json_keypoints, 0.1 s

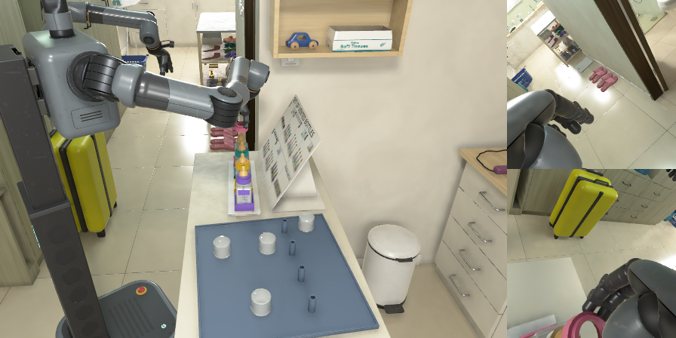R 580 -72 1036, 1 -14 -99, -11 98 -14, 40, tips 17 18 123, 26 74 125, 6 75 124, -14 43 57. L 518 425 1118, 0 0 -100, -64 -77 0, 96, tips 17 13 122, 29 -106 123, 6 -107 125, -18 -107 121. Camera -177 -1183 1627, 51 69 -51, 81 -59 0
{"right": {"points": [578.1, -55.4, 1154.6, 583.0, -101.1, 1039.8, 576.6, -42.4, 1031.6], "thumb": [16.6, 18.1, 123.3], "index": [26.0, 73.5, 124.7], "middle": [5.6, 75.0, 124.3], "ring": [-13.6, 42.9, 56.6]}, "left": {"points": [517.7, 424.8, 1238.2, 480.9, 380.2, 1118.1, 555.5, 469.1, 1118.4], "thumb": [16.9, 12.6, 122.0], "index": [29.1, -106.0, 123.5], "middle": [5.6, -106.9, 124.6], "ring": [-18.0, -107.0, 121.0]}}

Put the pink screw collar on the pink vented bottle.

{"right": {"points": [575.9, -49.1, 1145.9, 579.8, -92.4, 1031.9, 574.9, -48.4, 1023.8], "thumb": [17.3, 36.0, 120.3], "index": [25.2, 65.2, 123.2], "middle": [5.6, 66.3, 122.1], "ring": [-13.5, 43.3, 56.2]}, "left": {"points": [517.5, 424.5, 1238.4, 480.8, 380.0, 1118.3, 555.3, 468.9, 1118.6]}}
